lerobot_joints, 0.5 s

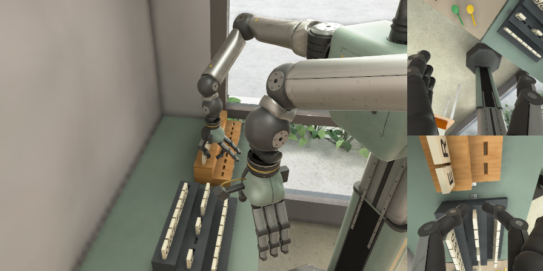R joints 84 75 -117 112 -61 -13 -27, 375 -418 956, -2 -1 -100, -88 48 1, 20, tips 0 -20 145, 23 102 129, 0 18 146, -23 101 131. L joints 135 30 -127 116 -64 29 -100, 478 164 1250, 0 0 -100, 0 -100 0, 126, tips 0 76 145, 23 -74 147, 0 -74 147, -23 -74 147. Torso joints 923. Base. Camera 712 567 1796, -24 -78 -58, -95 31 -2
{"right_j1.pos": 84.1, "right_j2.pos": 74.9, "right_j3.pos": -117.1, "right_j4.pos": 111.7, "right_j5.pos": -60.5, "right_j6.pos": -13.1, "right_j7.pos": -27.2, "right_grip.pos": 16, "right_thumb_x.pos": 0.0, "right_thumb_y.pos": -19.6, "right_thumb_z.pos": 144.5, "right_index_x.pos": 23.0, "right_index_y.pos": 102.3, "right_index_z.pos": 129.2, "right_middle_x.pos": 0.0, "right_middle_y.pos": 18.4, "right_middle_z.pos": 146.4, "right_ring_x.pos": -23.0, "right_ring_y.pos": 100.7, "right_ring_z.pos": 130.9, "left_j1.pos": 134.9, "left_j2.pos": 30.4, "left_j3.pos": -126.7, "left_j4.pos": 115.6, "left_j5.pos": -63.7, "left_j6.pos": 29.3, "left_j7.pos": -100.3, "left_grip.pos": 100, "left_thumb_x.pos": 0.0, "left_thumb_y.pos": 75.7, "left_thumb_z.pos": 144.9, "left_index_x.pos": 23.0, "left_index_y.pos": -74.1, "left_index_z.pos": 146.5, "left_middle_x.pos": 0.0, "left_middle_y.pos": -74.1, "left_middle_z.pos": 146.5, "left_ring_x.pos": -23.0, "left_ring_y.pos": -74.1, "left_ring_z.pos": 146.5, "t1.pos": 923.3, "forward.pos": 0.0, "left.pos": 0.0, "turn_left.pos": 0.0}

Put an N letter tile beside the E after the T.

{"right_j1.pos": 78.9, "right_j2.pos": 55.0, "right_j3.pos": -114.7, "right_j4.pos": 110.1, "right_j5.pos": -60.4, "right_j6.pos": -17.3, "right_j7.pos": -9.1, "right_grip.pos": 16, "right_thumb_x.pos": 0.0, "right_thumb_y.pos": -19.5, "right_thumb_z.pos": 144.4, "right_index_x.pos": 23.0, "right_index_y.pos": 102.1, "right_index_z.pos": 129.5, "right_middle_x.pos": 0.0, "right_middle_y.pos": 17.7, "right_middle_z.pos": 146.3, "right_ring_x.pos": -23.0, "right_ring_y.pos": 102.5, "right_ring_z.pos": 129.4, "left_j1.pos": 134.8, "left_j2.pos": 30.4, "left_j3.pos": -126.7, "left_j4.pos": 115.8, "left_j5.pos": -63.6, "left_j6.pos": 29.1, "left_j7.pos": -100.2, "left_grip.pos": 100, "left_thumb_x.pos": 0.0, "left_thumb_y.pos": 75.8, "left_thumb_z.pos": 144.9, "left_index_x.pos": 23.0, "left_index_y.pos": -74.1, "left_index_z.pos": 146.5, "left_middle_x.pos": 0.0, "left_middle_y.pos": -74.1, "left_middle_z.pos": 146.5, "left_ring_x.pos": -23.0, "left_ring_y.pos": -74.1, "left_ring_z.pos": 146.5, "t1.pos": 924.3, "forward.pos": 0.0, "left.pos": -0.1, "turn_left.pos": 0.0}
